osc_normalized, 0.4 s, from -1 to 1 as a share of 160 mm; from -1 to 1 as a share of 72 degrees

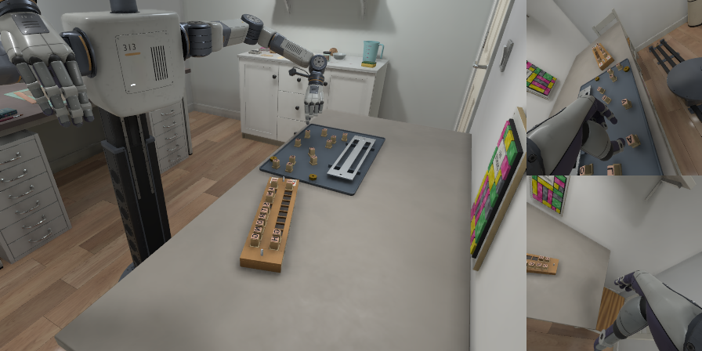R 469 -328 1262, 0 0 -100, 100 0 0, 96, tips 15 -12 123, 21 106 124, 4 106 125, -13 107 122, -28 104 102. L 296 586 950, 1 0 -100, -52 85 -1, 17, tips 15 -25 124, 16 -69 125, 6 -44 74, -10 -41 66, -22 -39 60. Base. Camera 1046 -487 1434, -59 63 -50, 73 69 1

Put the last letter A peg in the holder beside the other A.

[0.000, 0.000, 0.000, 0.000, 0.000, 0.000, -1.00, 0.000, 0.000, 0.000, 0.000, 0.000, 0.000, 0.000, 0.000, 0.000, 0.000, 0.000, 0.000, 0.000, 0.000, 0.000, -0.025, 0.046, -0.160, -0.001, 0.000, -0.025, 0.65, 0.000, 0.000, 0.000, 0.000, 0.000, 0.000, 0.000, 0.000, 0.000, 0.000, 0.000, 0.000, 0.000, 0.000, 0.000, 0.000, 0.000, 0.000]
